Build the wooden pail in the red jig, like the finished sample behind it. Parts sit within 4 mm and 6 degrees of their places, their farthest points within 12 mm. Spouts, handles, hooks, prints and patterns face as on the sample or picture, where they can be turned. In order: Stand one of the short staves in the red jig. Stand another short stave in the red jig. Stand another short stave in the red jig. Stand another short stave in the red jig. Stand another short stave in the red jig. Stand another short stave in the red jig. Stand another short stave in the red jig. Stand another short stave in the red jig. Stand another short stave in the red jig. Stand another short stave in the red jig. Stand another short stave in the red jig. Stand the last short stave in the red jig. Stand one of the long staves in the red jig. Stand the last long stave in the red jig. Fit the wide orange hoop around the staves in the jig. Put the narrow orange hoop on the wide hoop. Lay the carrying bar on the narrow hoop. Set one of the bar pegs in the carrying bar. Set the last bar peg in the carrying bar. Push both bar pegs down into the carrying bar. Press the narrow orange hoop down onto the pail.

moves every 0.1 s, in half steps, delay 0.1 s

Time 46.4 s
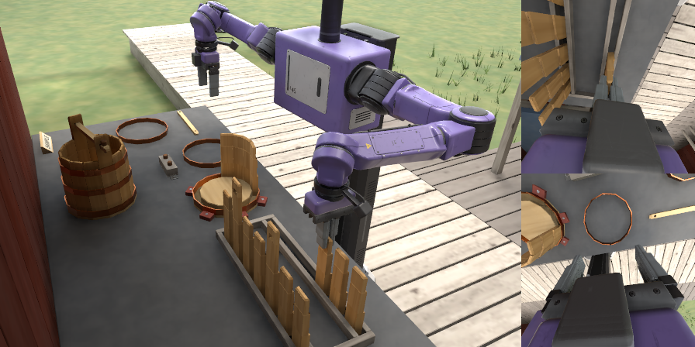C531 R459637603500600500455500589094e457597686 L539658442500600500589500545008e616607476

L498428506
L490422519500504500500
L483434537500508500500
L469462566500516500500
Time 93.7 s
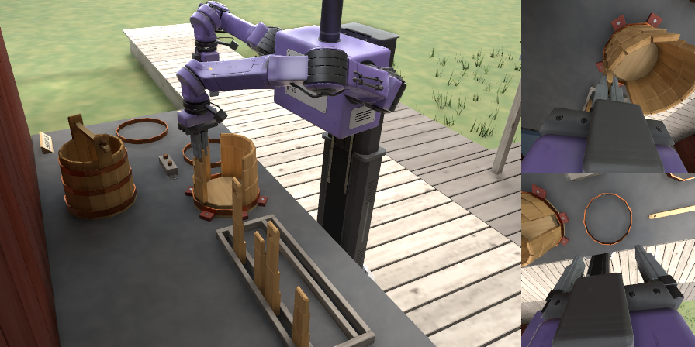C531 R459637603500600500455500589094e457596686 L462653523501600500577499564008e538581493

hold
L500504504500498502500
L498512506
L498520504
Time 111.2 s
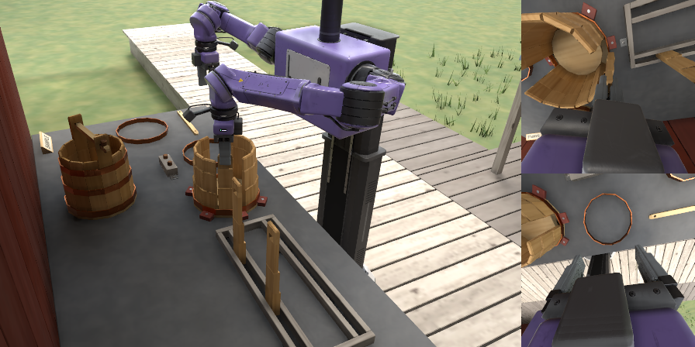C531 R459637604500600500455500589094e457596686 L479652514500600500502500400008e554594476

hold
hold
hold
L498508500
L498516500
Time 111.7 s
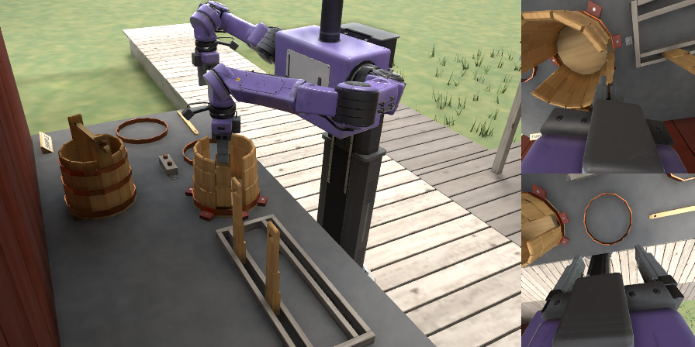C531 R459637604500600500455500589094e457596686 L478653516499600500502500400008e553594477

L498524500
L498526500
L500526500
L500524500
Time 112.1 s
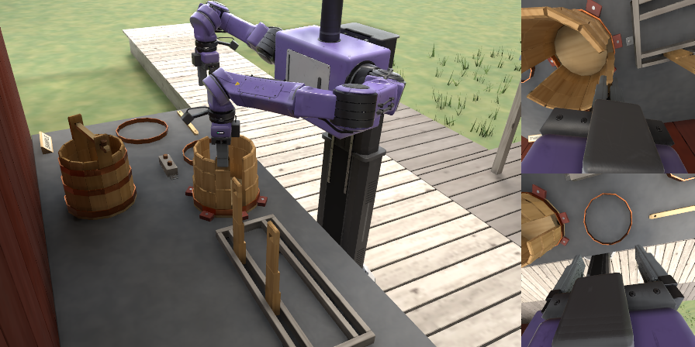C531 R459637604500600500455500589094e457596686 L478658516499600500502500400008e552596477

hold
L500506500
hold
hold
L500502500500500500522
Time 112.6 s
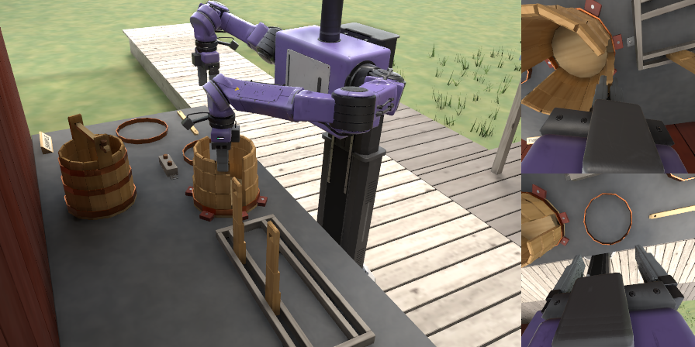C531 R459637604500600500455500589094e457596686 L478659516499600500502500400008e552597477

hold
hold
hold
L502494500
L500482500
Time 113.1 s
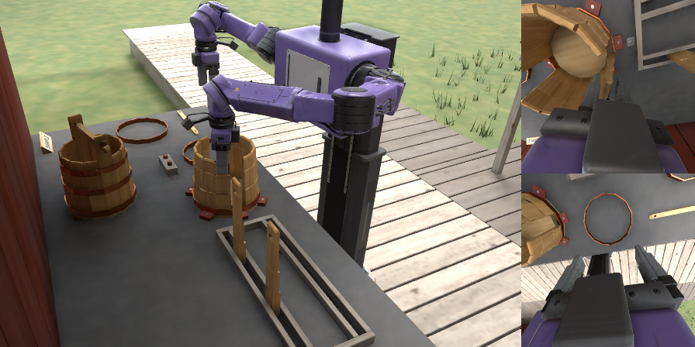C531 R459637604500600500455500589094e457596686 L478660516499600500502500400030e552597477

L500464496500496500500
L503444490500488500500e510476501
L506434476500470500500
L511434457500448500500
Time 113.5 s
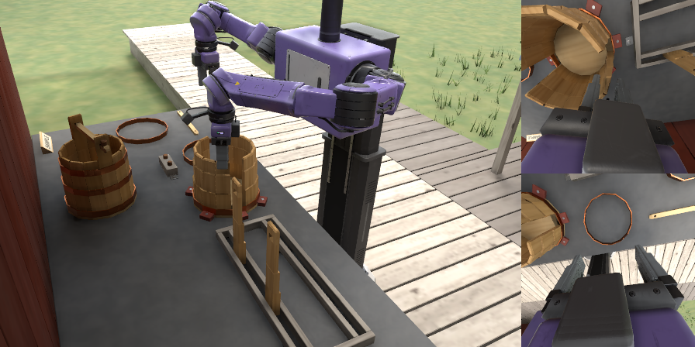C531 R459637604500600500455500589094e457596686 L478651515499600500509500400030e554593477

L515444437500428500500
L520456427500416500500
L520462425500410500500e543470495
L520466425500410498500e538476497
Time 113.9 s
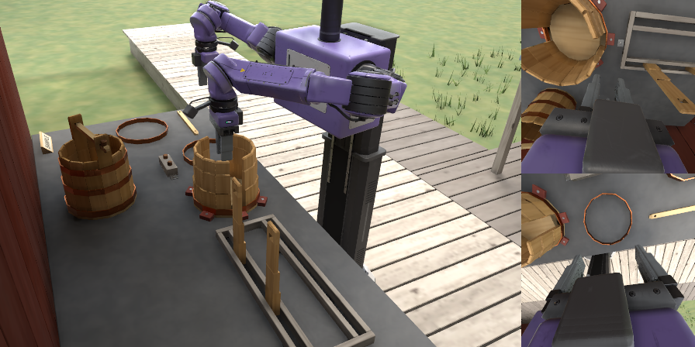C531 R459637604500600500455500589094e457596686 L481643504499600500549500413030e561586476

L518466425500410498500
L518466423500410498500
L518464423500410500500
L520466425500410500500
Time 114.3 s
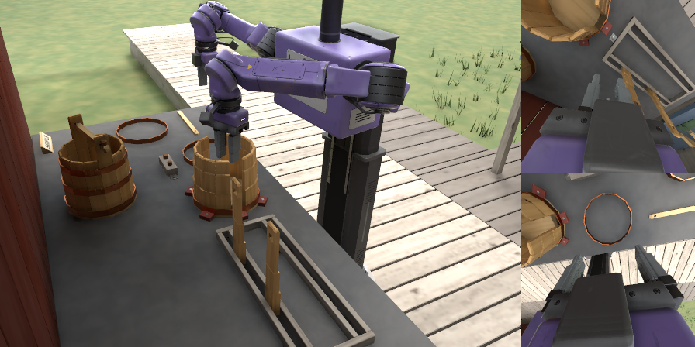C531 R459637604500600500455500589094e457597686 L484637490500600500589500453030e568581476

L520466425500410500500e526478506
L520468425500410498500e520480506
L518476427498414498500e516484505
L517492435498422498500e512488503
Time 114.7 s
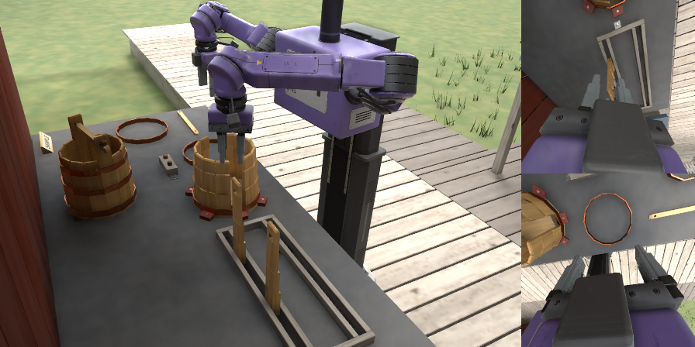C531 R459637604500600500455500589094e457596686 L488630477500600501600500509030e572577477

L514516451498438500500
L509538469500460500500
L505552482500480500500
L501556492500492500500
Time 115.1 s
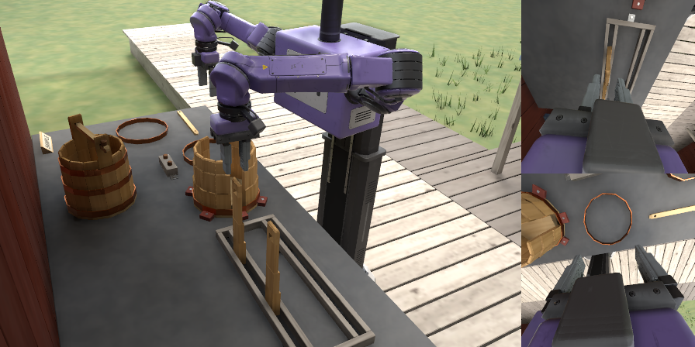C531 R459637604500600500455500589094e457596686 L490634468500600500590500543030e573578477

L500550498
L500540502
L502528502
hold
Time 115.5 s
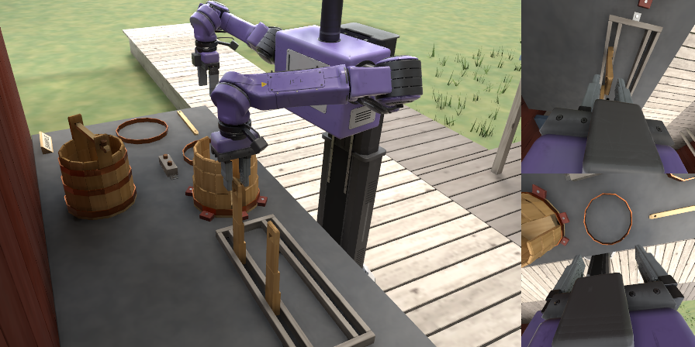C531 R459637604500600500455500589094e457596686 L490643468500600500589500545030e573580475

hold
hold
L500500500500500500470
hold
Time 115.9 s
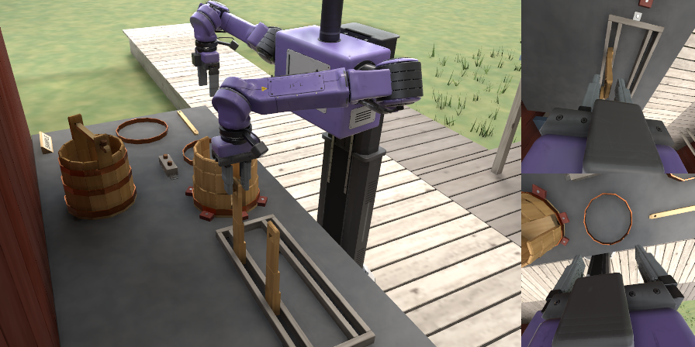C531 R459637604500600500455500589094e457596686 L490644468500600500589500545025e573581475

hold
hold
L500498500
L500490500
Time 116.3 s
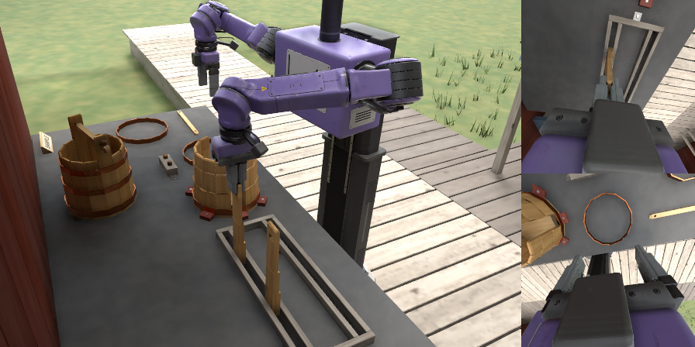C531 R459637604500600500455500589094e457596686 L490644468500600500589500545009e573581475

L500476500
L500452500e502488506
L500434502500502500500e501482510
L499428512500512500500e501480510
